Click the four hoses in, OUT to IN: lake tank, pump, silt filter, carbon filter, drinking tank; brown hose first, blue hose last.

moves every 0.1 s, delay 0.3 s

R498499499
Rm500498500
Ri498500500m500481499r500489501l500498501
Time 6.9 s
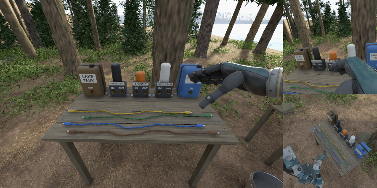C533 R541538321424562521508478597096t515488623i521606624m504606625r487607622l472604602e616583263 E506532

R499500499i496500500m500456485r500458494l502476507
Ri495500500m502444462r502436467l506446496
Ri496500500m502457456r503447447l507438468
Rm502480467r502475452l504460454
Rl502486464
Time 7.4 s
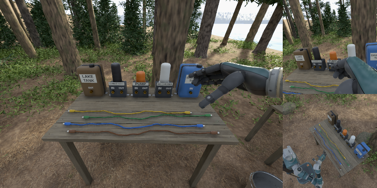C533 R541538321424562521508478597082t515488623i518606624m504563611r488565615l474579609e616583263 E506532

Rm500498493r500500493
Rm500500495r500500498l501500497
R498497499l501500498
R498492499r500500499l501500498e500494499
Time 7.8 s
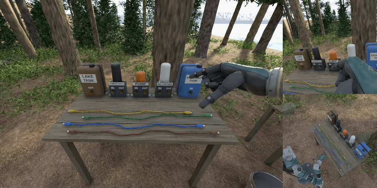C533 R541538321424562521508478597072t515488623i515605624m506543578r490540568l478538564e616583263 E506532

R498485499e500486498
R499478499l500500498e501480498
R499473499e501476501
R499474499e500477501
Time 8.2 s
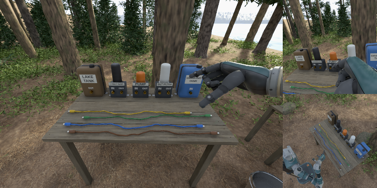C533 R541538321424562521508478597072t515488623i515605624m506544574r490540566l479538562e615583263 E506532

R498476499l500501499e500478500
R498480499e500481498
R498480499e501482497
R499478499e500480498
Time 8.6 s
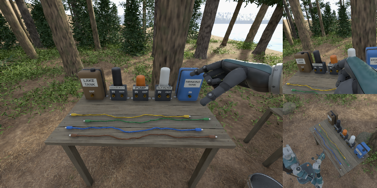C533 R541536321424562521508478597072t515488623i515605624m506544574r490540566l479538560e615582264 E506532

R499477499e500479498
R498477499e501478498
R498479499e501481498
R499480499e500482498
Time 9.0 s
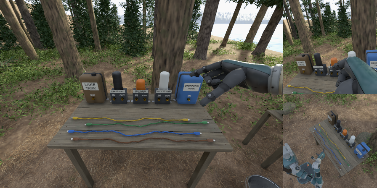C533 R541537321424562521508478597072t515488623i515605624m506544574r490540566l478539560e615582264 E506532

R499483499e500484495
R498489498e501489494
hold
hold
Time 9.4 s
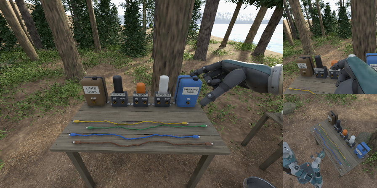C533 R541538321424562520508478597072t515488623i515605624m506544574r490540566l478539560e615583263 E506532

hold
hold
hold
B501500502
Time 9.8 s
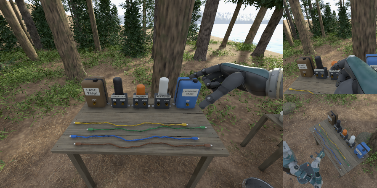C533 R541538321424562521508478597072t515488623i515605624m506544574r490540566l478539560e616583263 E506532

B504500507
B509499517
B515498527
B520498537
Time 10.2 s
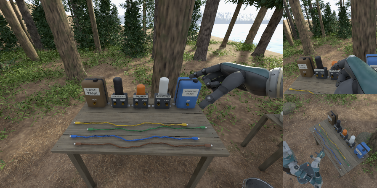C532 R541538321424562521508477597072t515488623i515605624m506544574r490540566l478539560e616583263 E506532

B525498546
B529498554
B533498561
B537498567
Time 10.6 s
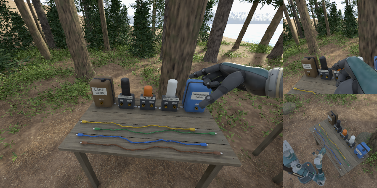C532 R541538321424562521508478597072t515488623i515605624m506544574r490540566l478539560e615583263 E506532

B540498573
R498499500 B542498577
B543498581
B545498584
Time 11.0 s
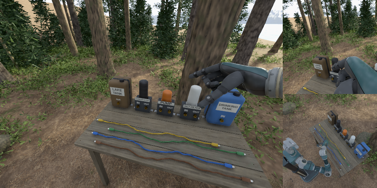C532 R541538321424562521508478597072t515488623i515605624m506544574r490540566l478539560e616583258 E506532

B546498585
B546498585
B545498584
B544498582
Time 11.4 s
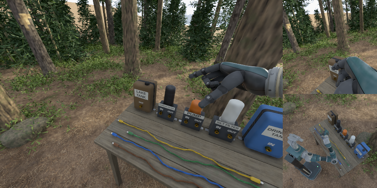C533 R541538321424562521508478597072t515488623i515605624m506544574r490540566l478539560e615583263 E506532

B543498578
B540498574
B537498569
B534498563
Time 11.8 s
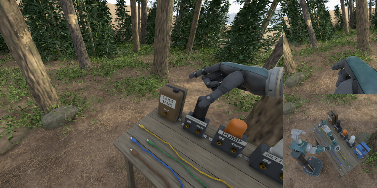C533 R541538321424562520508478597072t515488623i515605624m506544574r490540566l478539560e615583263 E506532

B530498555
B525498547
B521498539
B516498530
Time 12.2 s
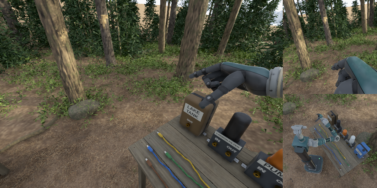C533 R541538321424562520508478597072t515488623i515605624m506544574r490540566l478539560e615583262 E506532

B511498520
B505499510
hold
hold
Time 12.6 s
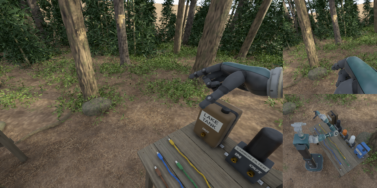C533 R541538321424562520508478597072t515488623i515605624m506544574r490540566l478539560e616583262 E506532

hold
hold
hold
E491504
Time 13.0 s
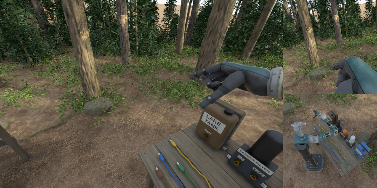C532 R541538321424562521508477597072t515488623i515605624m506544574r490540566l478539560e616583263 E506532

E468513
E436526
E402539
E375550
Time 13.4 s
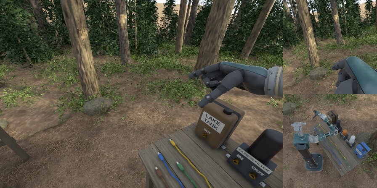C533 R538538323424562518505478597072t515488623i515605624m506544574r490540566l478539560e614583267 E504533

E359557
E357558
E369553
E395542
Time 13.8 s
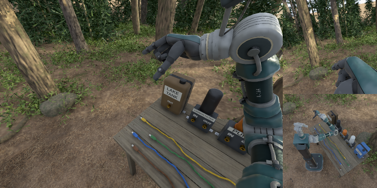C544 R493534331423562482461478589072t515488623i515605624m506544574r490540566l478539560e586579314 E478544

E431527
hold
hold
hold
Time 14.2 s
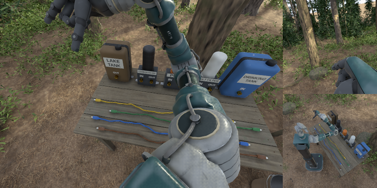C555 R448531318440562449424478561072t515488623i515605624m506544574r490540566l478539560e538576347 E450555

hold
hold
hold
hold
hold
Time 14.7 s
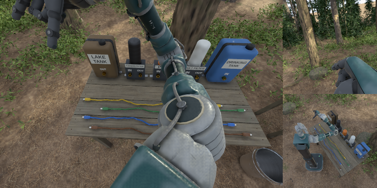C556 R444531315443562446421478557072t515488623i515605624m506544574r490540566l478539560e532576349 E447556

R499499496498500500500
R497499493494499501500
R494498489490498502500e500506498
R492498487486497503500e500507497
R490497484482497503500e500509497
R489496482478496503500e496511496
R488494480474495502500e496512496
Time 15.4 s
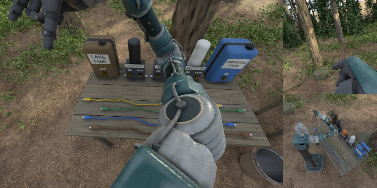C556 R442530313443555439420482558072t515488623i515605624m506544574r490540566l478539560e531578348 E447556

R488494479470494502500e497514495
R489491479465494501500e497516494
R489490480461493500500e496519493
R490488483457491499500e495520491
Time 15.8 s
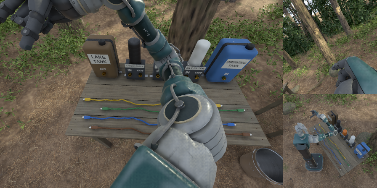C556 R437527305446529421417499556072t515488623i515605624m506544574r490540566l478539560e529582347 E447556

R490488487454490498500e496522490
R491488492450489497500e496523489
R492490497447487495500e496524487
R492492503444485493500e496525486
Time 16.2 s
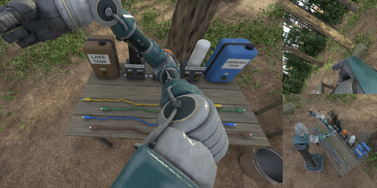C556 R433521297456480412412528538072t515488623i515605624m506544574r490540566l478539560e527590344 E447556

R491495509442484493500e497525484
R490501515440483492500e497526482
R489508521438481492500e498527480
R488516525436479493500e499527478
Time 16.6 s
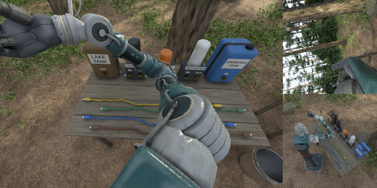C556 R430514299466425443412547490072t515488623i515605624m506544574r490540566l478539560e525599338 E447556

R487524527435479494500e499528477
R487533528434479495500e500527475
R488542526434479498500e501527473
R489550524434481500500e502525472
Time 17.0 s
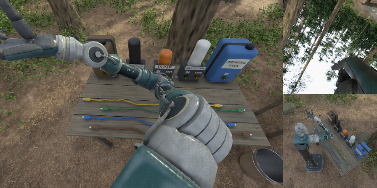C556 R425518311462408513429520432072t515488623i515605624m506544574r490540566l478539560e525609330 E447556

R490557520435483502500e503523472
R491563515435485503500e504521472
R494567509436488505500e505519472
R497569502438492507500e506517472
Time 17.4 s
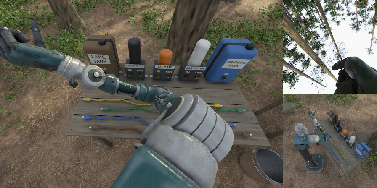C556 R419538325445453569452450428072t515488623i515605624m506544574r490540566l478539560e525619320 E447556

R500569497441496508500e506516473
R503569492444499508500e506514473
R506567487446502508500e506513474
R509563483450505507500e506511475
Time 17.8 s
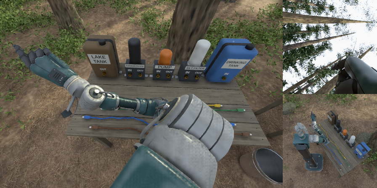C556 R416568330433517572466407490072t515488623i515605624m506544574r490540566l478539560e528627308 E447556

R511559479454508506500e506509476
R514555477458510505500e506508477
R515550476462512504500e505507478
R516544476466512503500e505506480
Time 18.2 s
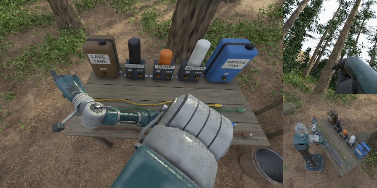C556 R418597324430555545477423559072t515488623i515605624m506544574r490540566l478539560e531632297 E447556

R516538476471512502500e504504482
R515533477475512501500e504503484
R514528479479511500500e503503486
R513522482483510500500e503502488
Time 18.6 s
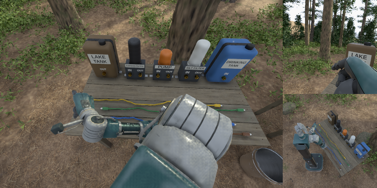C556 R424618314431569522492463593072t515488623i515605624m506544574r490540566l478539560e533634288 E447556

R511517485487508499500e502502491
R509512488490506499500e501501493
R506509492493504499500e501501495
R503504495e501500498
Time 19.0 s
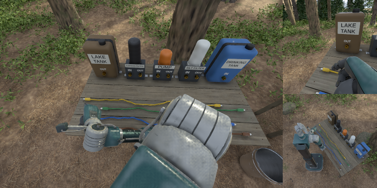C556 R430629306433574511507492599072t515488623i515605624m506544574r490540566l478539560e535635283 E447556

R501501498499501500500
hold
hold
hold
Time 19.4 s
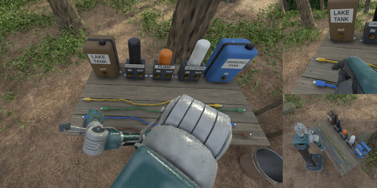C556 R432633303434575508512500599072t515488623i515605624m506544574r490540566l478539560e535635282 E447556

hold
hold
R500499498
hold
R500499498
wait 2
R503506498t500504501i500491501
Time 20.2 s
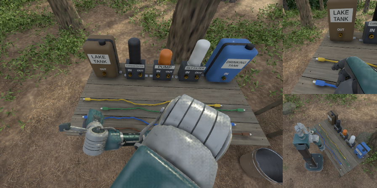C556 R432633303434575508512500599072t515488623i515605624m506544574r490540566l478539560e535635282 E447556

R507512498t500510501i500485501
R510517497t500511501i500484501
R510518497t500513500i500487500
R510519497501500500500t500512500i500486500e518496502
R510518498t500513500i500487500
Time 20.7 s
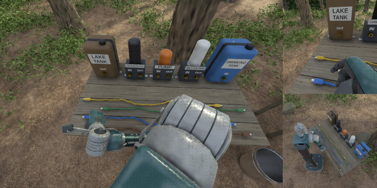C556 R434637303434575508512500599056t515496624i515591625m506544574r490540566l478539560e539635281 E447556

R510518498t500513500i500487500
R509518497t500512500i500495500
R508515497t500510500i500496500
R506511498t500502500i500495500
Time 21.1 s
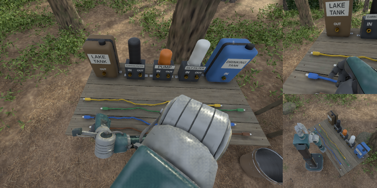C556 R438644302434575508512500599034t515511624i515576625m506544574r490540566l478539560e547633281 E447556

R503506499t502520496i503475494m500500498r500501498l501500498
Rt500502500i500499500m500500501r500501500l501500500
Rt500509499i500494499m501500500r500500499l500500499
Rt499494502i498513503m500500501r500500501l500500501
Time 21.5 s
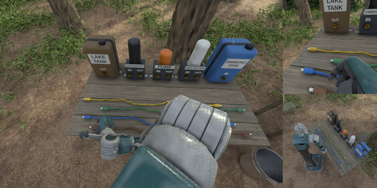C556 R441649302434575508512500599019t515521624i516566625m506543574r490540566l479539560e550632281 E447556

hold
Ri499507501
R499501499
R496505501500498500500
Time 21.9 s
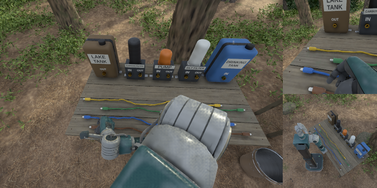C556 R441650302434575508512500599016t515525624i516568625m506543574r490540566l479539560e551632281 E447556

R492510503500497500500
R489515505500495500500e497498512
R489519505500495500500e497498512
R493520503e499499508
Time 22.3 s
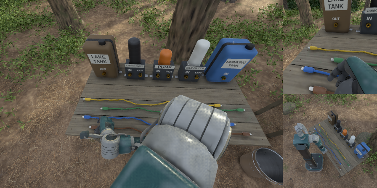C556 R439652302434575507510500599019t515523625i515571625m506543574r490540566l479539560e550632282 E447556

R497518500
R499513499
R500509499
R500509499t498499500
